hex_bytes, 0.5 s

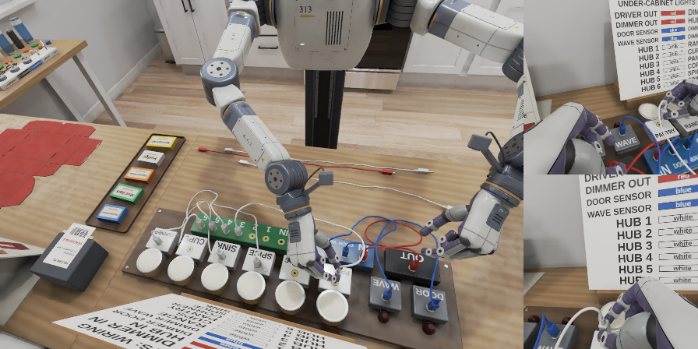R 84 594 232, 62 72 -32, -43 -3 -90, 1, tips 16 36 124, 17 58 125, 7 45 63, -10 43 56, -22 42 51. L 263 540 263, -56 82 15, 27 1 96, 14, tips 15 -26 124, 15 -67 125, 6 -44 74, -10 -40 66, -21 -39 60. Base. Camera 1485, -9 75 65, 99 12 0

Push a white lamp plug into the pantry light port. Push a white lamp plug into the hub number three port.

7F680080E800800800FFF7F979A8277EC85782C8018008018008008008008008007EF8057FA7F87FB800DAC800800800800800800800800800800800800800800800800800800
